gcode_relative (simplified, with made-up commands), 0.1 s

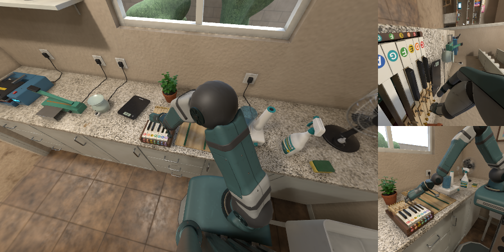R 466 455 124, 70 6 -71, -2 100 7, 9, tips 15 30 125, 15 64 126, 6 44 69. Base. Head 10 56. Camera 10 185 757, 55 10 -83, 17 -98 0

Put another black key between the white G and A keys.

G91 G1 X-0.2 Y-0.1 Z0.7 A0.0 B0.0 C0.0 S8.8
M100 (middle) 0.0 0.0 1.1
